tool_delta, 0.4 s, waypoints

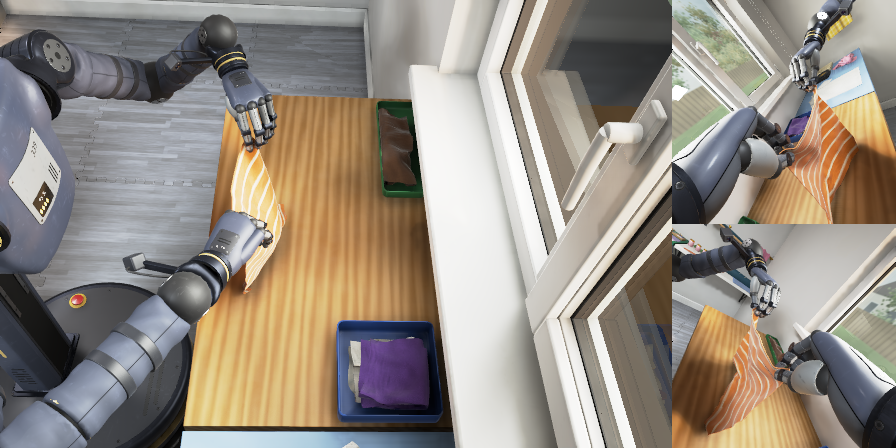R -112 858 592, 19 86 47, 32 -51 80, 0, tips 18 49 123, 21 61 125, 4 49 125, -12 52 120, -28 52 109. L -117 858 816, 23 86 -45, -39 51 77, 0, tips 15 -40 124, 21 -52 125, 4 -52 125, -12 -47 121, -27 -49 109. Base. Camera 1846, 4 80 59, 100 -5 0

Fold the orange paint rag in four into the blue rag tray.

R521511459504503493500t499514493i499491497m501495498r500500500l500500500 L520486461496504507500t500494498i499504499m500501499r500499500l500500500 B500500500
